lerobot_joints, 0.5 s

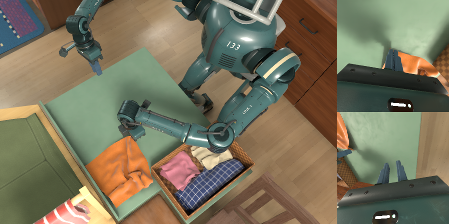R joints 101 53 -97 88 -67 81 29, 508 -242 120, 1 34 -94, 8 -94 -34, 20. L joints 87 12 -87 70 86 -91 -122, 534 30 41, 0 -1 -100, -1 100 -1, 1. Torso joints 247. Base. Camera 734 437 1212, -28 -31 -91, -79 61 4
{"right_j1.pos": 101.4, "right_j2.pos": 53.2, "right_j3.pos": -96.7, "right_j4.pos": 87.8, "right_j5.pos": -67.2, "right_j6.pos": 81.1, "right_j7.pos": 29.0, "right_grip.pos": 18, "left_j1.pos": 86.5, "left_j2.pos": 12.0, "left_j3.pos": -86.9, "left_j4.pos": 69.6, "left_j5.pos": 86.4, "left_j6.pos": -90.8, "left_j7.pos": -122.2, "left_grip.pos": 1, "t1.pos": 247.2, "forward.pos": 0.0, "left.pos": 0.0, "turn_left.pos": 0.0}

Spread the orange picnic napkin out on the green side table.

{"right_j1.pos": 101.3, "right_j2.pos": 53.2, "right_j3.pos": -96.8, "right_j4.pos": 87.9, "right_j5.pos": -67.2, "right_j6.pos": 81.1, "right_j7.pos": 29.0, "right_grip.pos": 18, "left_j1.pos": 87.1, "left_j2.pos": 11.7, "left_j3.pos": -87.9, "left_j4.pos": 77.8, "left_j5.pos": 87.4, "left_j6.pos": -90.6, "left_j7.pos": -113.7, "left_grip.pos": 0, "t1.pos": 247.4, "forward.pos": 0.0, "left.pos": 0.0, "turn_left.pos": 0.0}
